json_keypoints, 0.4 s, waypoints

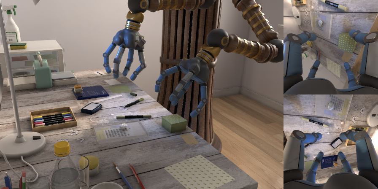R 727 -89 191, 21 -17 -96, 6 -98 19, 85, tips 0 -52 179, 52 0 179, 0 52 179, -52 0 179. L 766 153 127, 50 -42 -76, -86 -18 -47, 141, tips 0 88 179, 73 0 179, 0 -73 179, -90 0 179. Camera 1735 407 519, -87 -35 -35, -38 93 1
{"right": {"points": [701.4, -68.0, 306.5, 723.3, -37.6, 181.0, 730.0, -140.1, 201.0], "thumb": [0.0, -52.1, 178.9], "index": [52.3, -0.1, 179.1], "middle": [-0.2, 52.2, 178.7], "ring": [-52.3, 0.0, 178.9]}, "left": {"points": [706.2, 203.4, 217.5, 696.3, 137.9, 89.0, 835.7, 167.2, 164.5], "thumb": [0.0, 87.9, 178.8], "index": [72.7, -0.2, 179.3], "middle": [0.1, -72.9, 179.3], "ring": [-89.6, 0.0, 179.1]}}

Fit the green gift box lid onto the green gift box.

{"right": {"points": [701.3, -67.9, 306.3, 723.2, -37.6, 180.9, 729.9, -140.1, 200.9], "thumb": [0.0, -51.9, 178.9], "index": [52.4, 0.0, 179.1], "middle": [0.0, 51.6, 178.8], "ring": [-53.0, 0.0, 178.9]}, "left": {"points": [685.4, 250.5, 266.4, 676.8, 185.3, 139.0, 813.0, 213.7, 212.2], "thumb": [0.0, 81.7, 179.0], "index": [74.6, -0.4, 179.2], "middle": [0.3, -74.6, 179.2], "ring": [-82.5, 0.0, 179.2]}}
